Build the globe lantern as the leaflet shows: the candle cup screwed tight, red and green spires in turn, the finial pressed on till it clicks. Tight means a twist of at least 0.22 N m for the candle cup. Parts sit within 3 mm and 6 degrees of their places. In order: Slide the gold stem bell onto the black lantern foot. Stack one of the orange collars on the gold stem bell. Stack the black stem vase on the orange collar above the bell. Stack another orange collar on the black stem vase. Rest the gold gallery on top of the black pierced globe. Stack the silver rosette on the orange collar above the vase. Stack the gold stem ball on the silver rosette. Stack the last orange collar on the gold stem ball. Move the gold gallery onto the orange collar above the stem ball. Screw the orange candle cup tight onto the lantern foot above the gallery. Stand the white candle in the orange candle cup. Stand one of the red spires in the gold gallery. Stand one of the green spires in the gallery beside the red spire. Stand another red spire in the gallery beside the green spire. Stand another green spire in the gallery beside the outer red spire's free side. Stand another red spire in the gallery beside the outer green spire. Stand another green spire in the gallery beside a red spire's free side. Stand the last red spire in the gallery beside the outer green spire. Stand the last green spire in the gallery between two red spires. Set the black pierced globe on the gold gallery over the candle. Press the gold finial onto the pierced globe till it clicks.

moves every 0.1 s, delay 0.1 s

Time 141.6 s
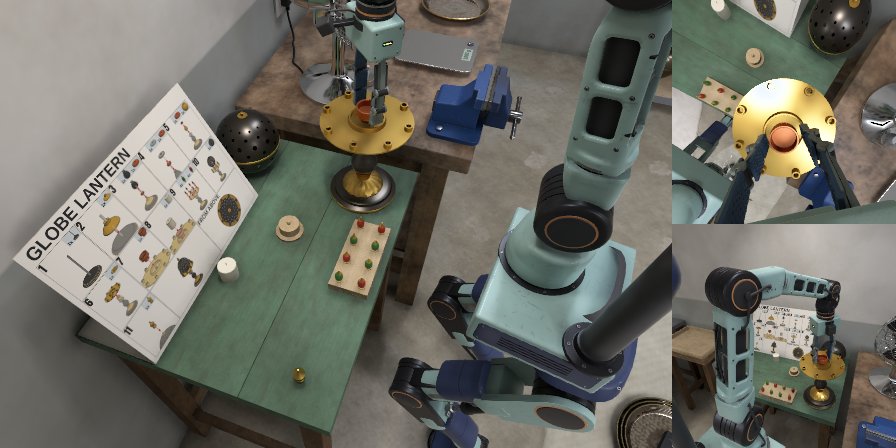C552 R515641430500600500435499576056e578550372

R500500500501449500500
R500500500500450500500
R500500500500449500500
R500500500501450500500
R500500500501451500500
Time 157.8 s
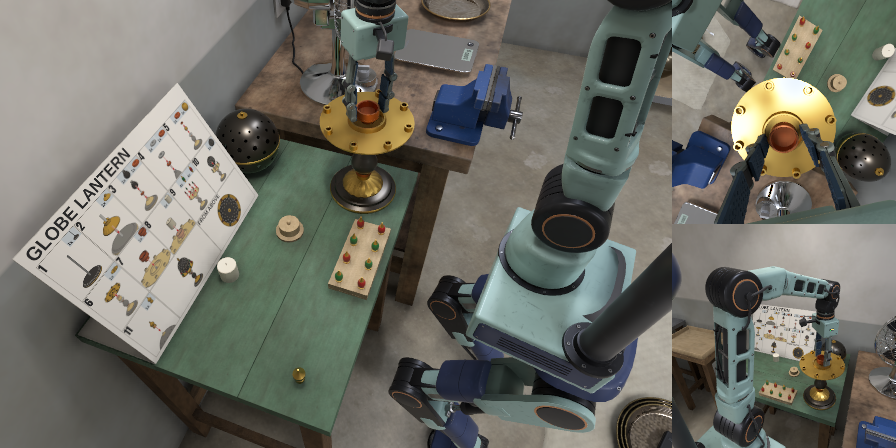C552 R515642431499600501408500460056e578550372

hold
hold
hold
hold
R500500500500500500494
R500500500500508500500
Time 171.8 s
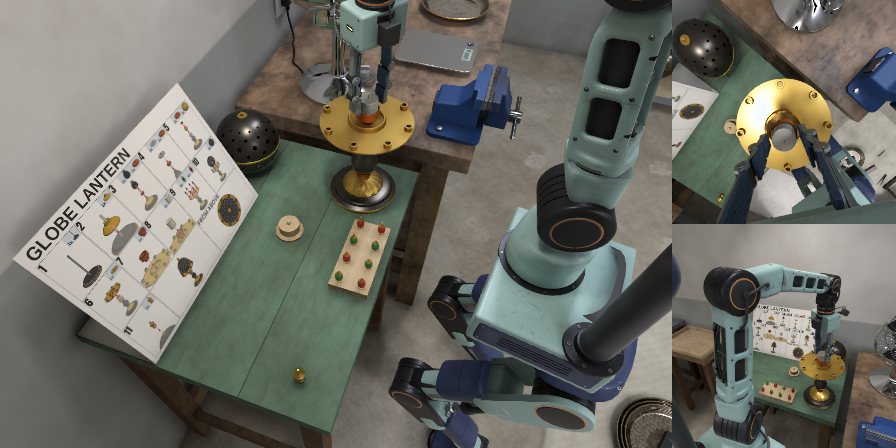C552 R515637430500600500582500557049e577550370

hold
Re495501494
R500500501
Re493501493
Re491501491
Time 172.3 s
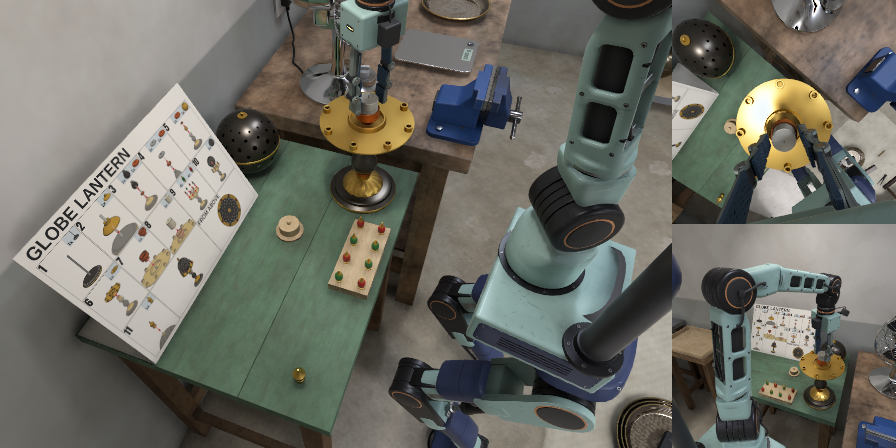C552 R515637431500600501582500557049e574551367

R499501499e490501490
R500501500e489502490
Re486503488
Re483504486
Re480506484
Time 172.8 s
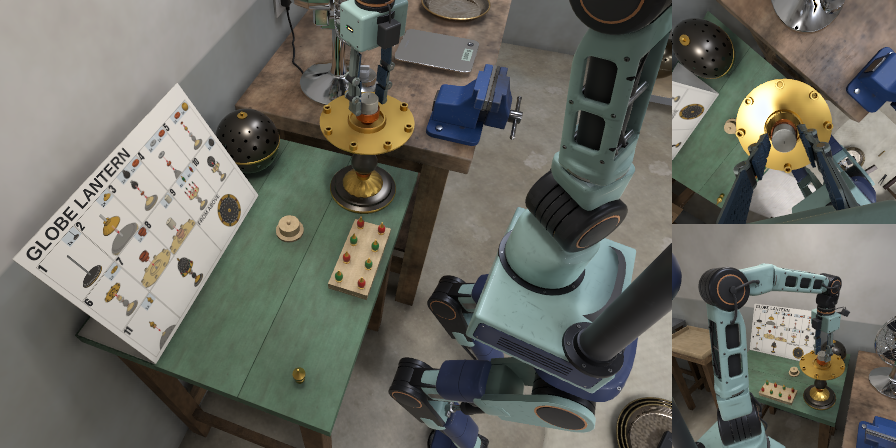C552 R515637430500600501582500557049e567552361

Re478508483
Re475510482
R503499495e485507483
R509498487e505500485
R515497478500501501500e513499477
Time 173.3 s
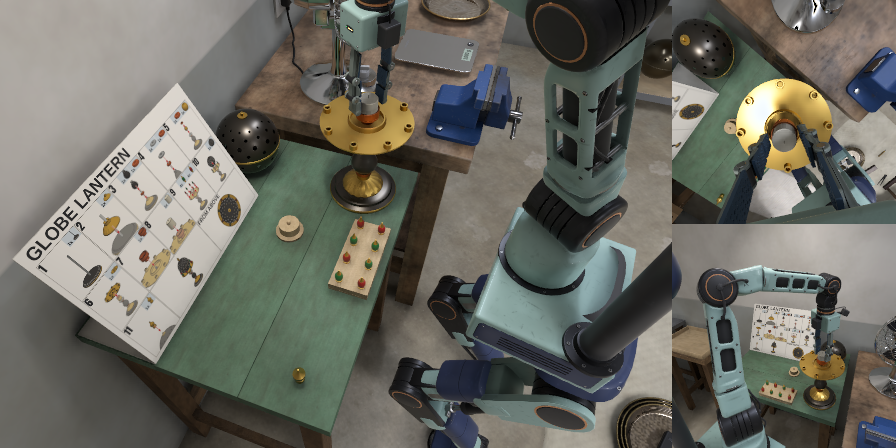C552 R516637428500600501582499557049e560555351

R519497472501502501500e507506460
R521499466503504501500e504512449
R522505461505506501500e506519439
R521513458506507502500e507528433
R512526460507509503500
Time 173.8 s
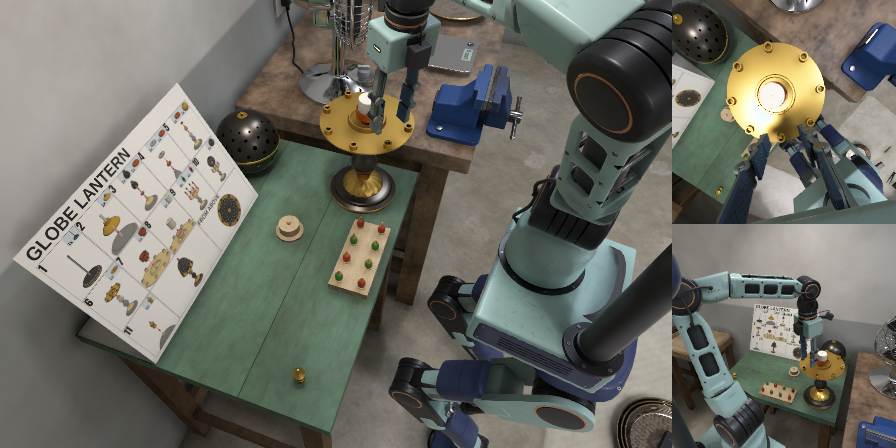C552 R526637411496600508586499551049e565564321

R502539467508510503500
R490546479508510503500e503526465
R480547490508510503500e497518480
R475546497507509503500e487518486
R473546499507508503500e481520489
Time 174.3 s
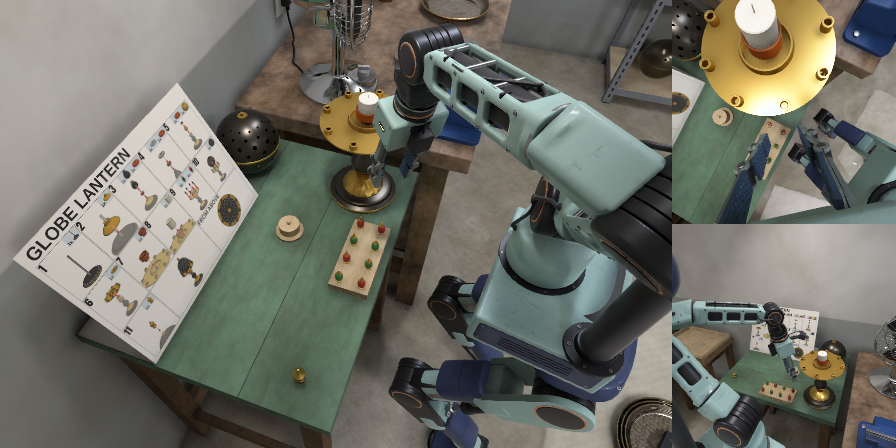C552 R520662398493596526594498533049e563578302

R477540500506507503500e481518492
R482533500504505503500e484514495
R488525500
R494516500501500502500
R497509500500500501500
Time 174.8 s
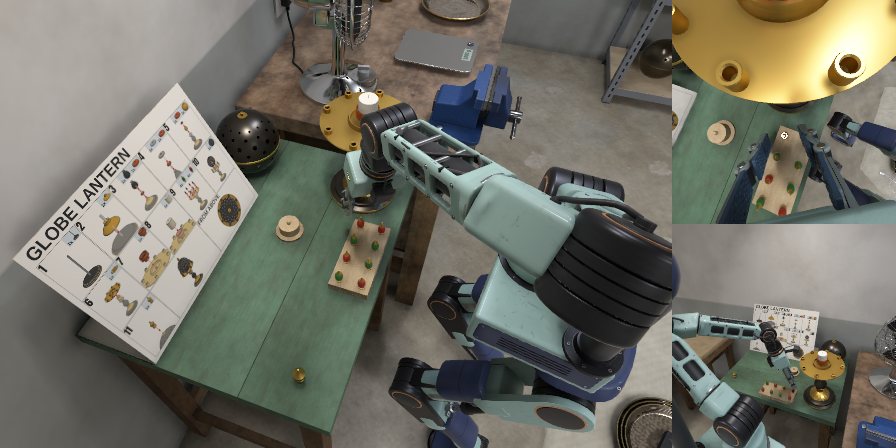C552 R512678398492594533597499525049e555585300

hold
hold
hold
R501506501500500500482
R501514502
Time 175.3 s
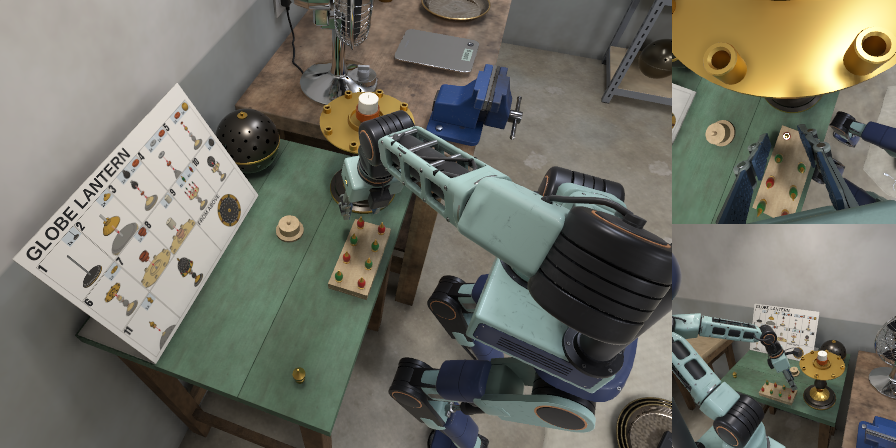C552 R512681398492594533597500525049e554585301

R500519502501500500500
R500519501
R500515500
R500510500
R500505500
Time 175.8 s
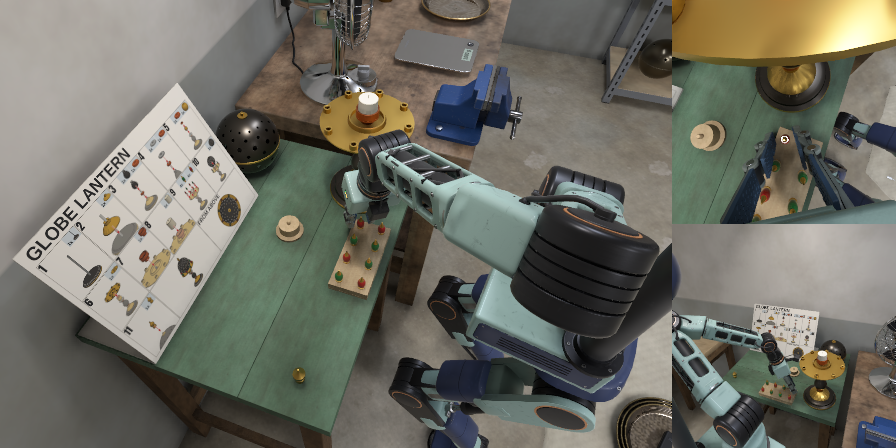C552 R512690399492594534597499525031e550586302

hold
hold
R501500500500500501479
hold
R500500500
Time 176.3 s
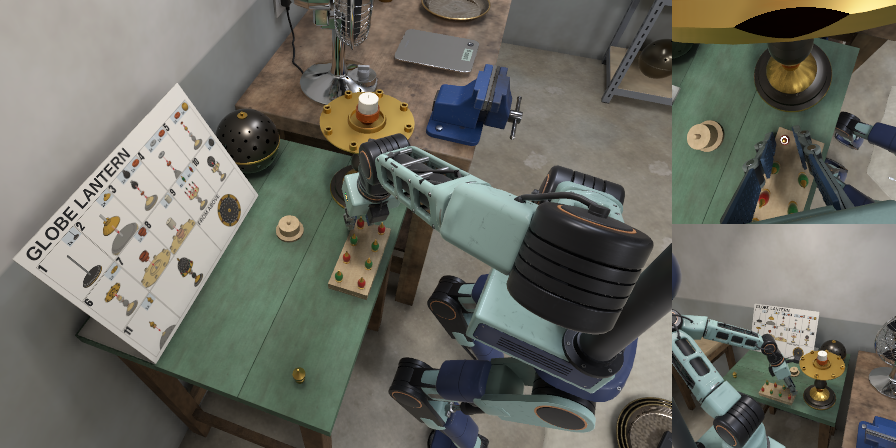C552 R512690399491594534597500525020e550585303

hold
hold
hold
R500498500
R500491498
R499481496500500499500e509503491
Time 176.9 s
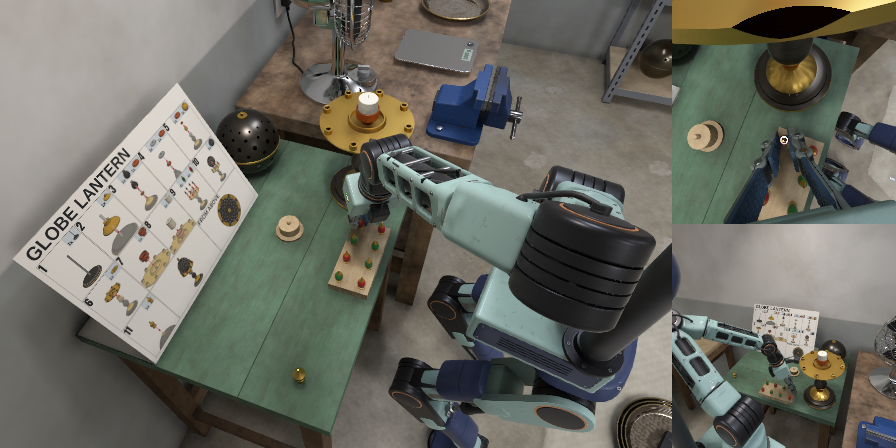C552 R512689399491594534597500525015e551585302

R499469495e515504488
R499458494e520501488
R500453493e520500490
R500450493e518500492
R500449495e514498496
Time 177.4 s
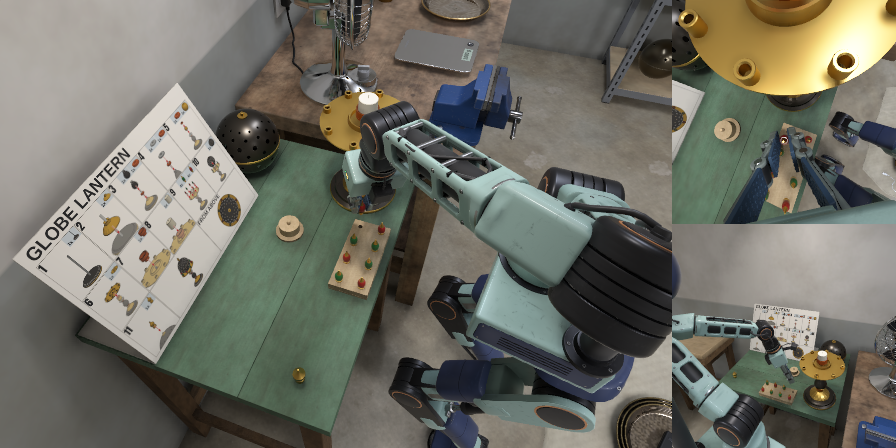C552 R511668395491594534597500525015e562586296

R500449499e509495500
R501448505e504491506
R503450512e499488511
R504454522
R505461531
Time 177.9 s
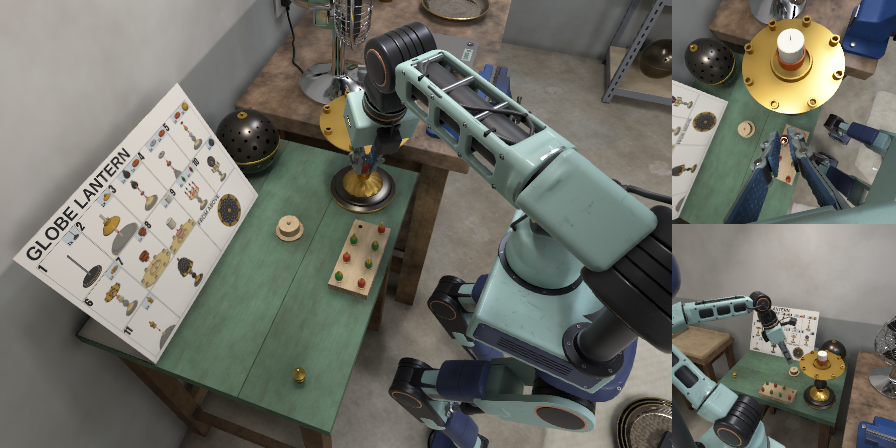C552 R513638399491594534597500525015e564580300

R506468540
R508473545
R508480547
R508485550
R509492552
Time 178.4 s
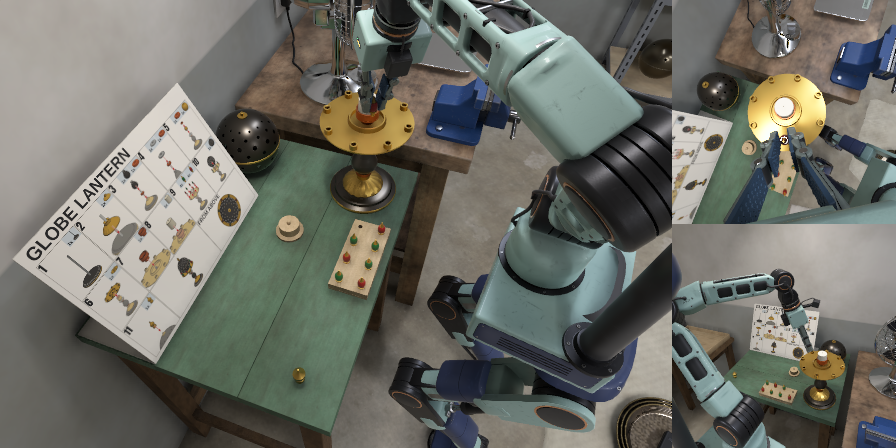C552 R517625421492594533597499525015e558567320

R509498550
R509506548
R508514544
R505522532
R502526517
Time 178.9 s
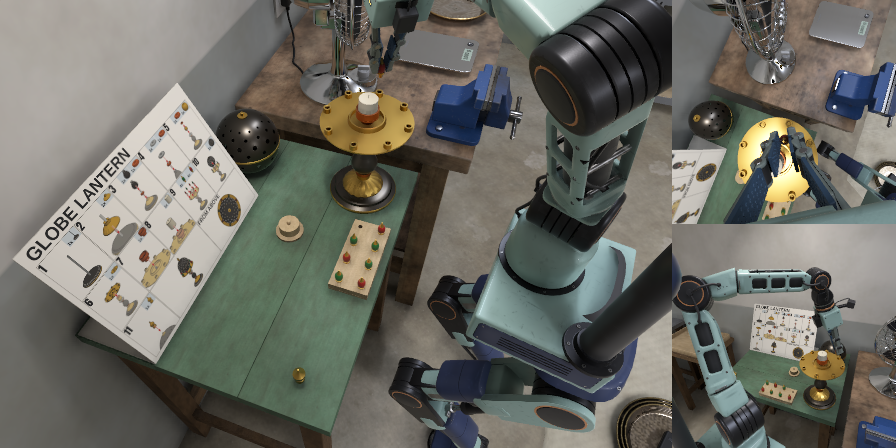C552 R522629448492594533597499525015e556559342

R500523506
R500517501
R500509499
hold
hold
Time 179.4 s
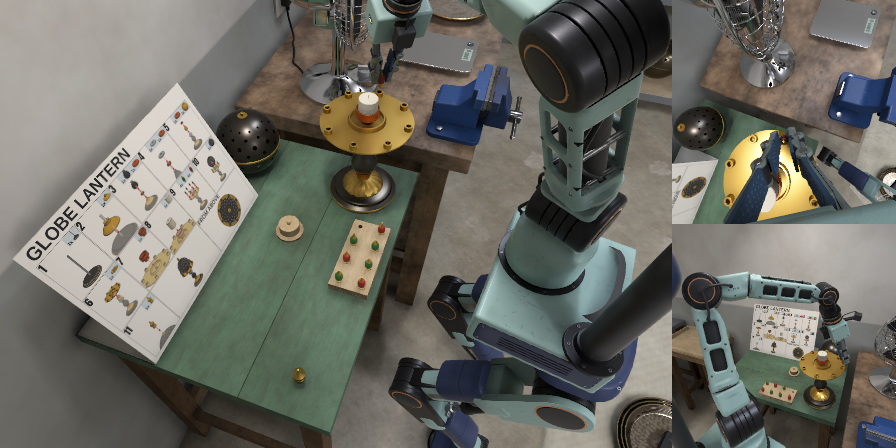C552 R523637450492594534597499525015e555559343

hold
R499505500
R499510500499500500500
R500512500
R500510500
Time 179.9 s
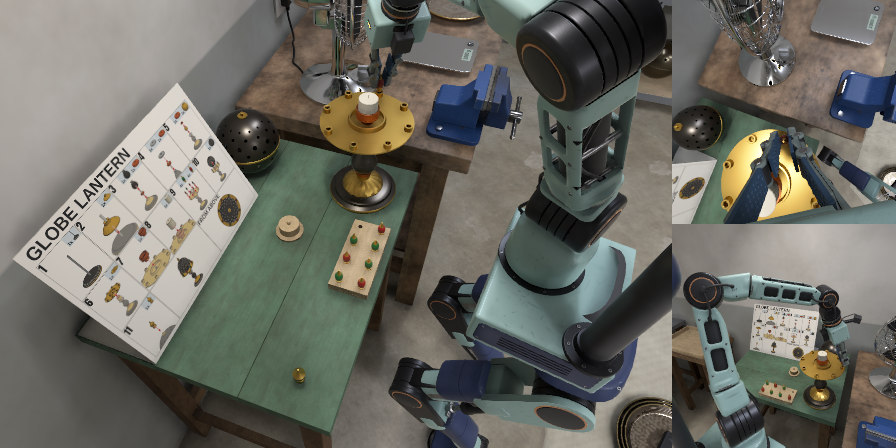C552 R522640450492594533597499525015e555559344

R500506499
R500502500
hold
hold
R500501500499499500517
hold
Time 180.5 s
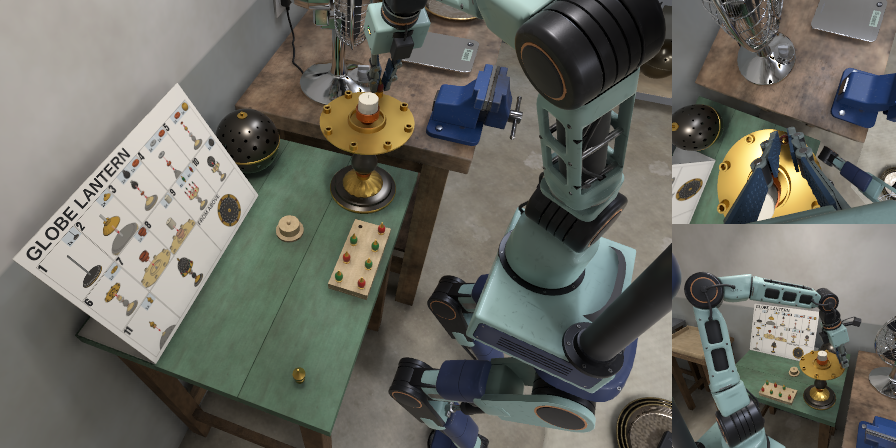C552 R522642450492594533597499525015e555559345

R500500500500500500500
hold
hold
hold
R500495499
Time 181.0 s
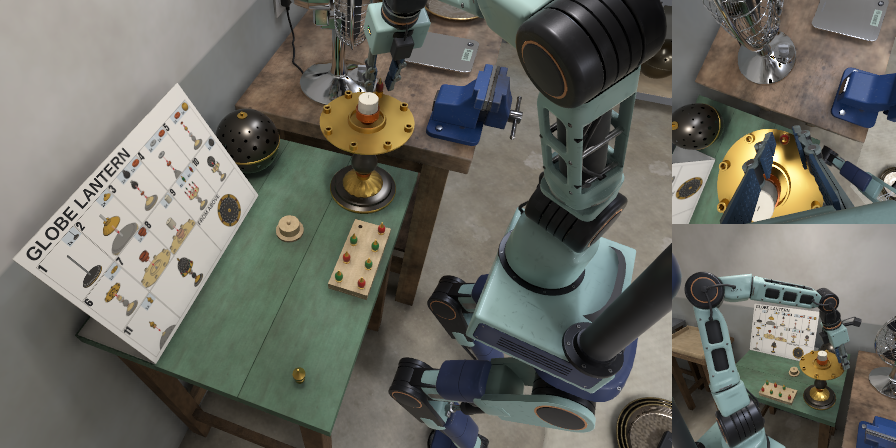C552 R522642450492594533597499526032e555559345

R501486495
R500477486
R498470474499499500500
R495473463497499499500
R491480455496498498500
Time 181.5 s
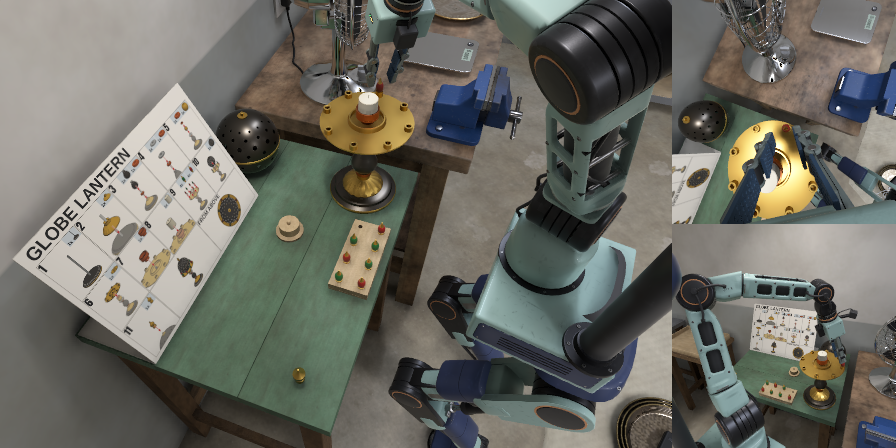C552 R521629439492595531596500526032e558560334

R487488450495497498500
R487495449494498498500
R487502448494497497500
R487509448494497497500
R488517450493497498500
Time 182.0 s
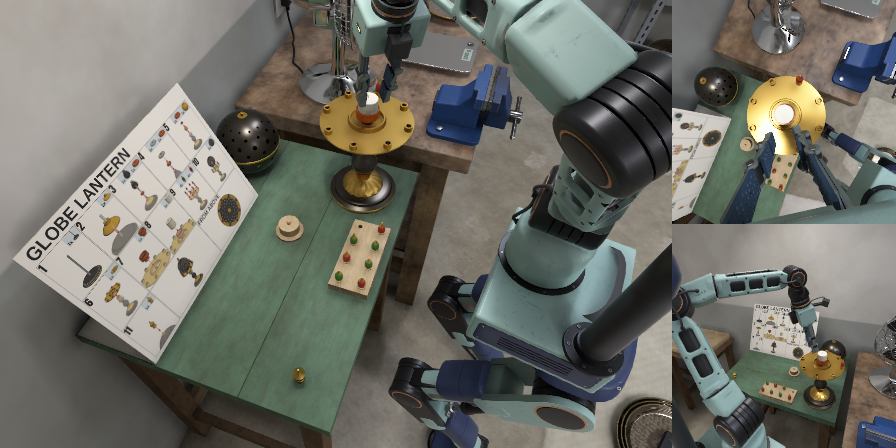C552 R514627414494597524595499531032e560567318

R488524453492497498500
R490533459493497497500
R492541469493496498500
R494547478493497498500
R496549485494497498500
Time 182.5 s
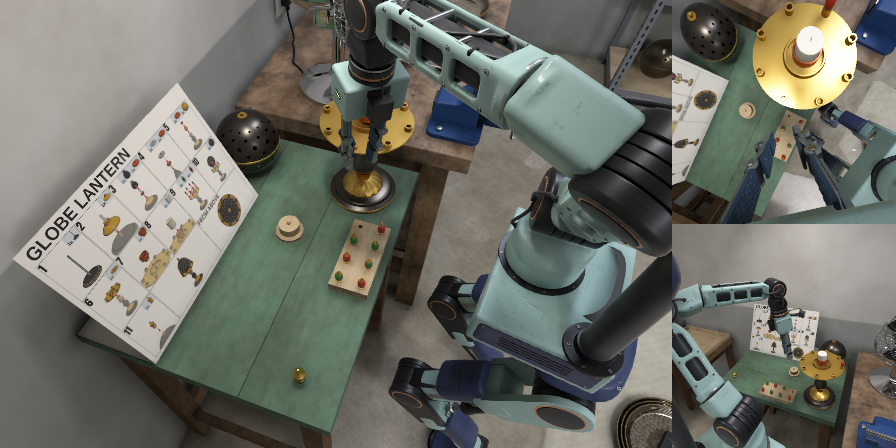C552 R509644392496599511593499537032e561570313

R498551490495497499500
R500551495495498499500
R500548498496498499500
R499540499497498500500
R500530499
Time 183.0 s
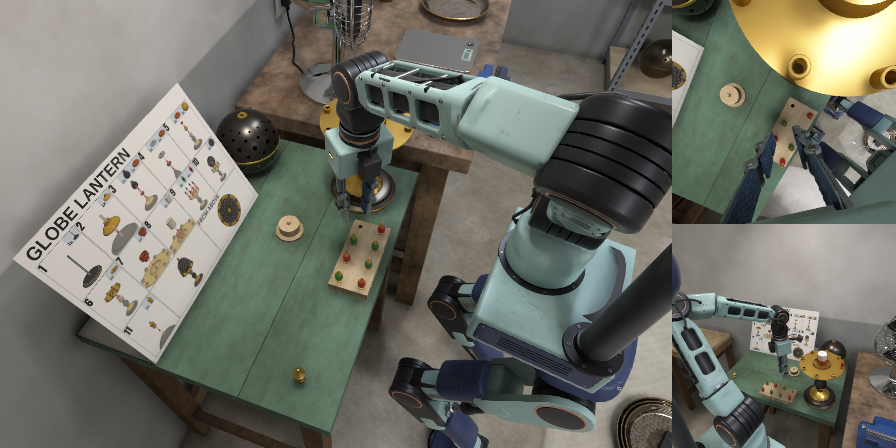C552 R508672389500600502591499541032e552570319

R500520500
R500511500
R500505501
hold
hold
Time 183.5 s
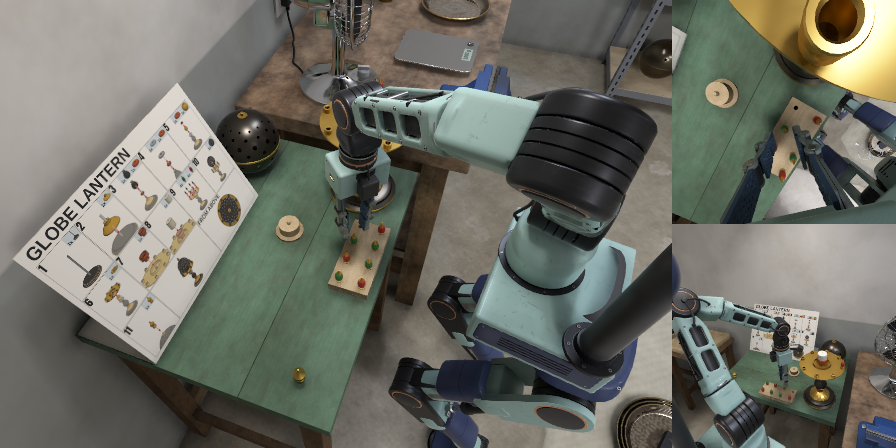C552 R508680389499600501591500542032e550571320

hold
R500507499
R500515500
R501520500
R501520500499500499500e486507502
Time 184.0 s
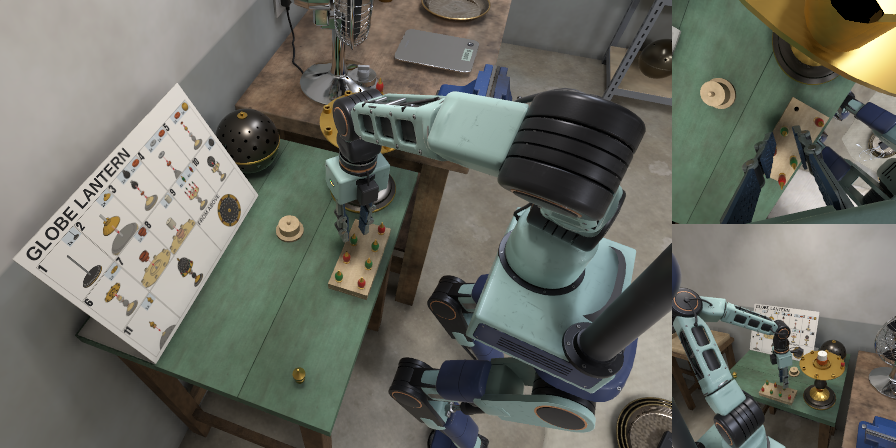C552 R508686389499600501591500542032e547572321

R500516500
R499511500
R500505500
hold
hold
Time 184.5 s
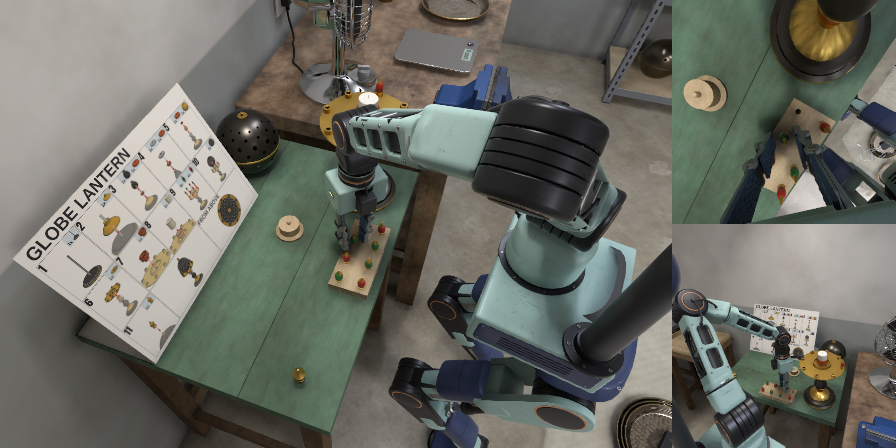C552 R508691389500600501591500542032e543574322

R500500500500500500479
hold
hold
hold
hold
hold
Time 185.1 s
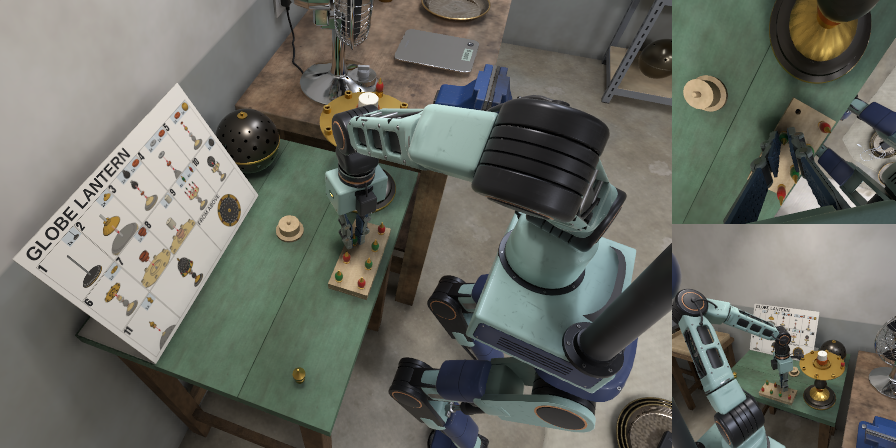C552 R508691389500600500591500542015e543574322

R500498500500500500496
R500490500
R500479499
R500466499e519491495
R500456500e522491494
R500450501e521491495
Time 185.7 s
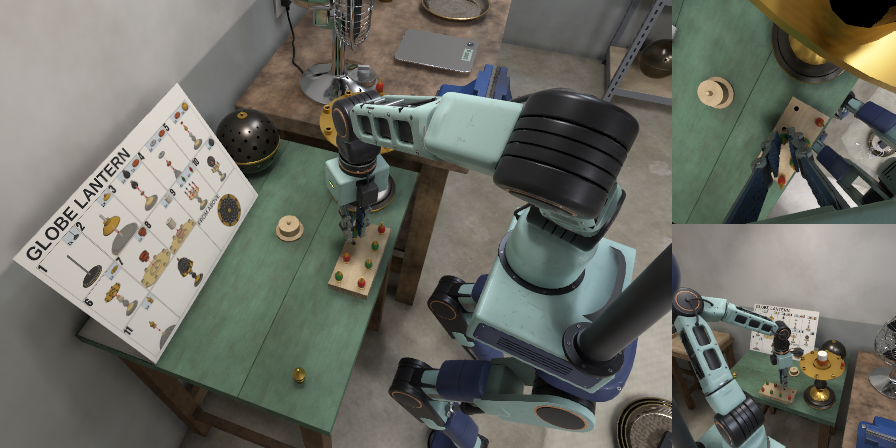C552 R508676388499600501591500542015e552570320

R500448503e518491498
R500448508e513492503
R499448513e508492508
R499449519e502491514
R499454525e498490520
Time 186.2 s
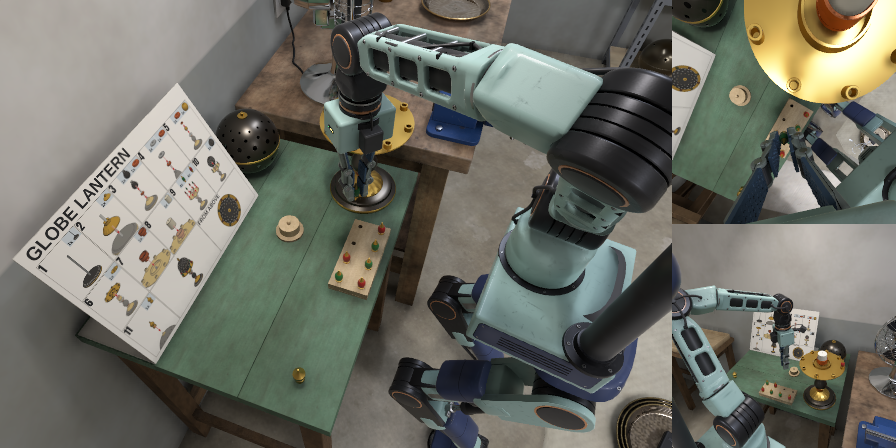C552 R508650393500600501591500542015e558565322

R498457532e495489527
R498460537e492490532
R498468543e489491536
R498477548e486493540
R498488553e482497541
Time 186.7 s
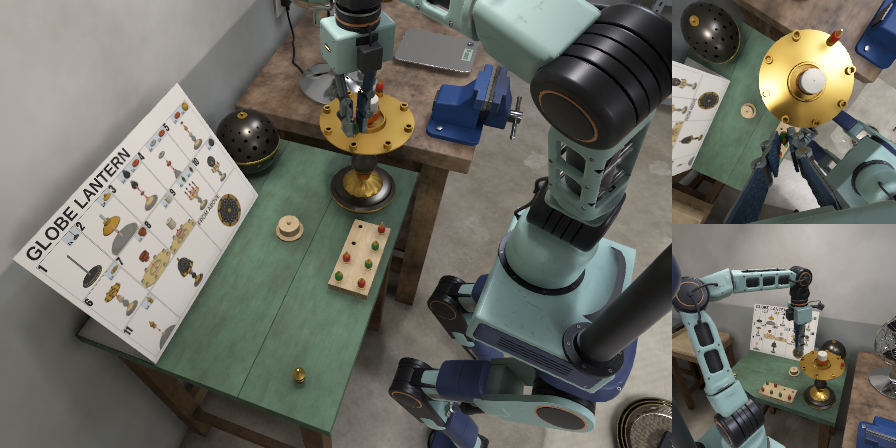C552 R507629412501600500591499541015e554560341

R497499553e478502539
R497509553e475507537
R497516549e474511533
R498519541e478512527
R498518533e483511523
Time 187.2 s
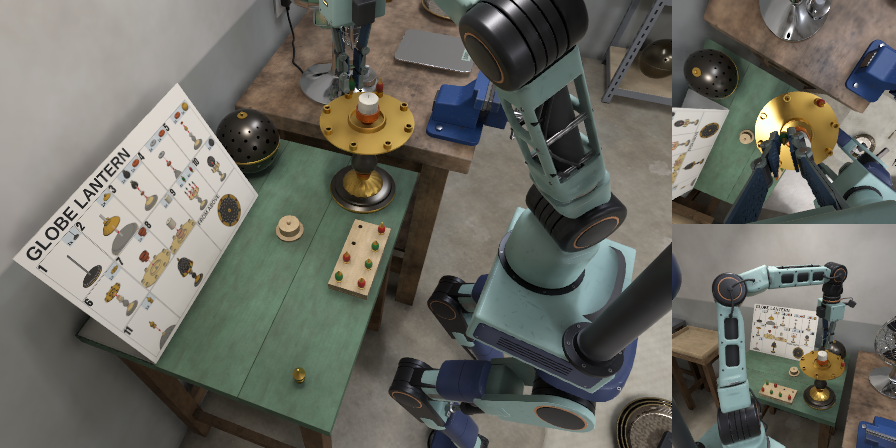C552 R507633442501600499591499541015e540564361

R498513523e488508516
R498508515e492505509
R499504507e497502504
Re500501500
hold
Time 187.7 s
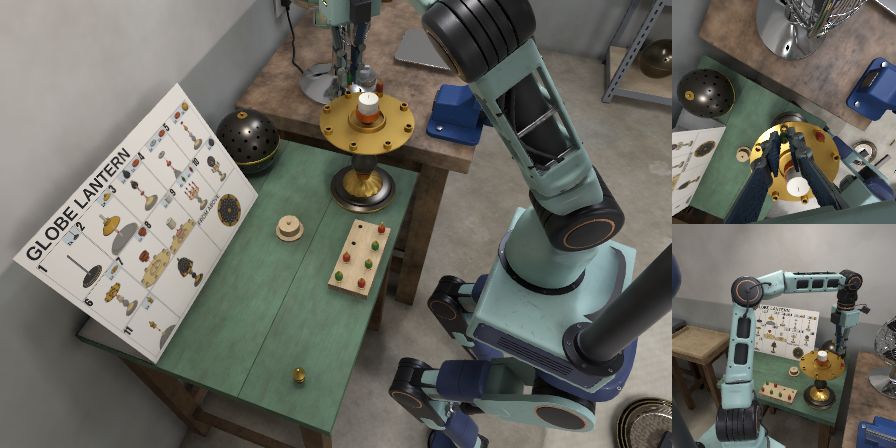C552 R506638449501600500591499541015e537567366

hold
R500506500
R500511500
R500512501
R500510500
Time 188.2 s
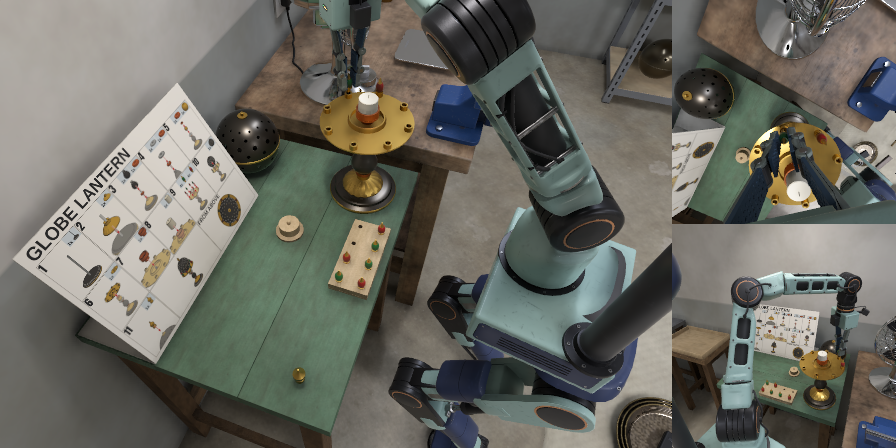C552 R506641449501600500591499541015e536568366

R500506500
hold
R500500500
hold
R500500500500499500517
hold
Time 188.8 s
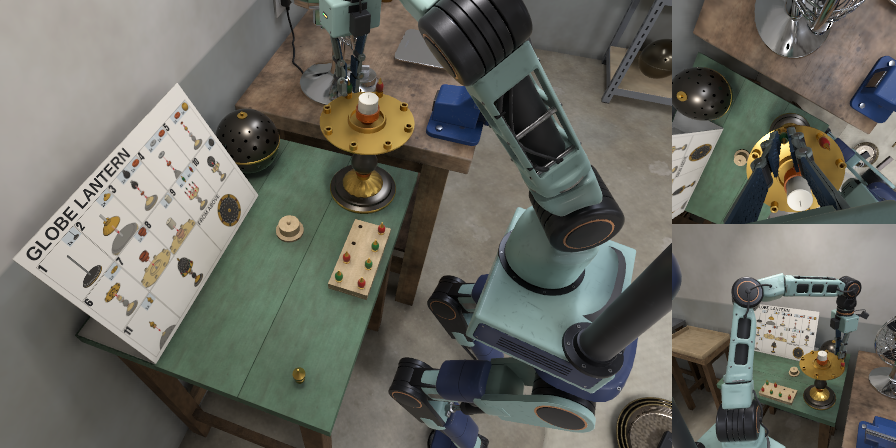C552 R506643450501600500591499542015e536568366

hold
hold
R501499499
R502493494
R505484488500501500500
